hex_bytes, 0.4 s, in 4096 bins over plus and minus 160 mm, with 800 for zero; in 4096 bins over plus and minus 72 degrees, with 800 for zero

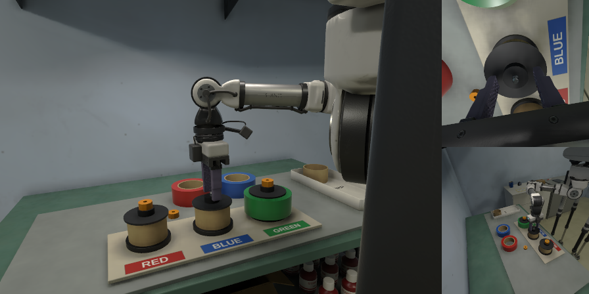R -29 231 610, 0 100 0, 37 0 -93, 50. Base. Camera 1140, -1 21 98, 100 4 0

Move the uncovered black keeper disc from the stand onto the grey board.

8008008768008008008C1800800800
